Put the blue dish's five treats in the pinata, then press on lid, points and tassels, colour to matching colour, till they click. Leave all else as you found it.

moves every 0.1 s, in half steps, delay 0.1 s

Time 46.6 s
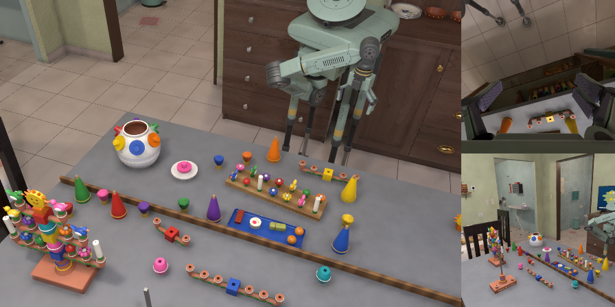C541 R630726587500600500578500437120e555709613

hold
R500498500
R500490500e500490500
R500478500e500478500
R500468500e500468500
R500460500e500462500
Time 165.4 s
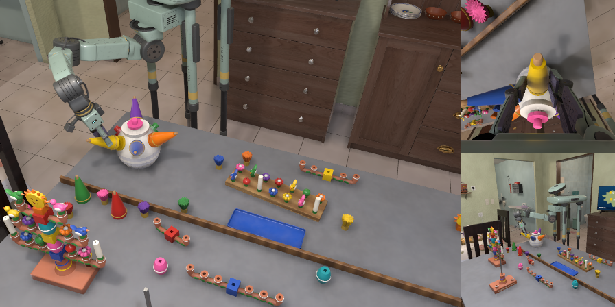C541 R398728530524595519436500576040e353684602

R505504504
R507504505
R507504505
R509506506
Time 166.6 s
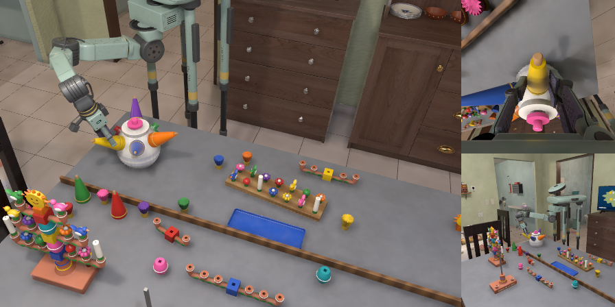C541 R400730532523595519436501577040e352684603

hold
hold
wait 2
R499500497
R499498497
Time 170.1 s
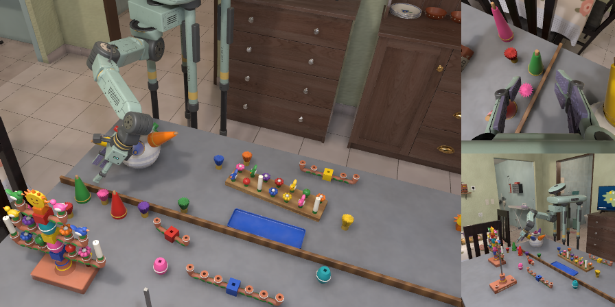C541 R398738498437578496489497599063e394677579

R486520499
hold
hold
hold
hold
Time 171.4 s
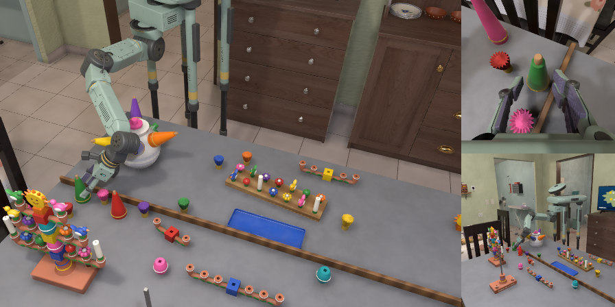C541 R385754496436577493490500599055e386685579

hold
hold
hold
hold
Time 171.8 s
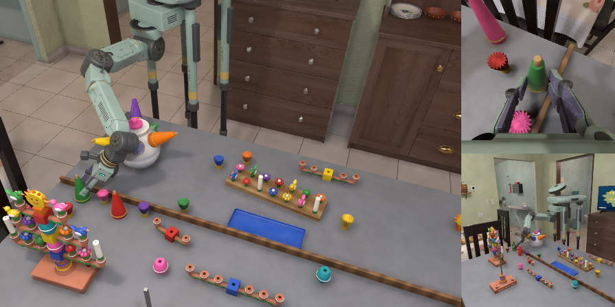C541 R384754497436577495490498599037e386686579

hold
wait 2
R499504497500500500500
hold
hold
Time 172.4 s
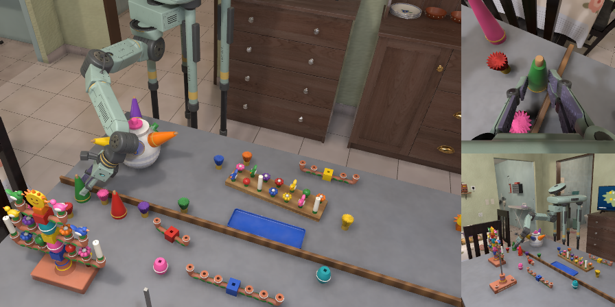C541 R384754497437577496490497599036e387686579

hold
R500502500500500500500
hold
hold
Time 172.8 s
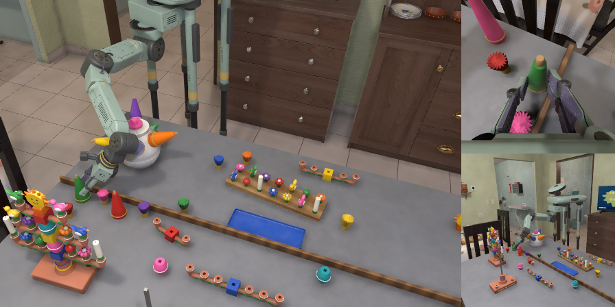C541 R384754496436577496490497599036e387686579

hold
hold
R500500500
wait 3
R500500500500500500503
hold
R500500500500500500497
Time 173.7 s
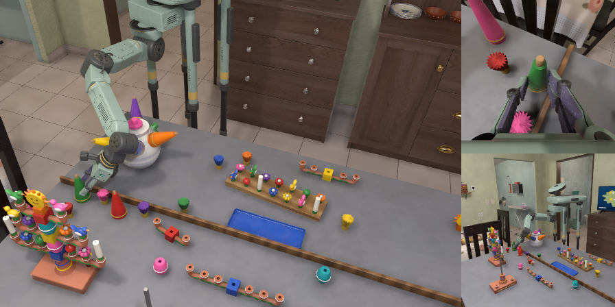C541 R384754497436577496490497599036e387686579

hold
hold
hold
hold
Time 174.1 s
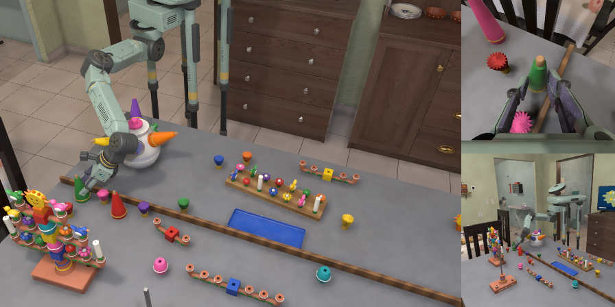C541 R384754497436577496490497599035e387686579

hold
R499488497494498500500
R500470496496492500500
R513440501504480500500
R529414509516464498500
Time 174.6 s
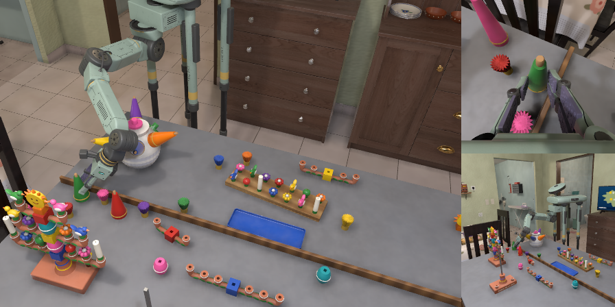C541 R384751496437577493487499599035e385683580

R545402518525446497500e481440531
R555400524531432497500e472454532
R560406532534428501500e467472530
R562414539535428503500e472474528
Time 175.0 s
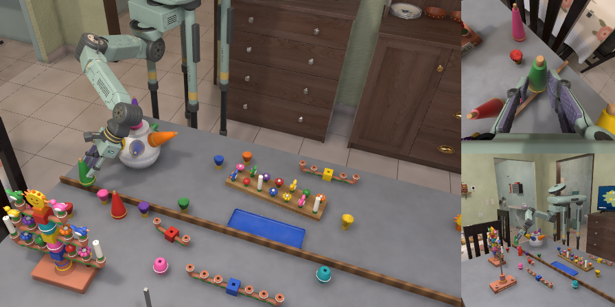C541 R393732499443580483452484586035e381672586

R563428547535428505500e476482523
R564436555534428507500e480480522
R569446566536426508500
R572458574535426509500
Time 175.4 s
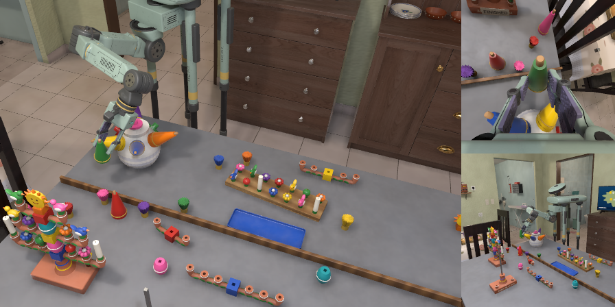C541 R407715510452584474416465542035e375667592

R575468583537424510500e485500511
R573478587535426509500e487512501
R574490596536426512500e492502503
R576496601534426511500e502496501
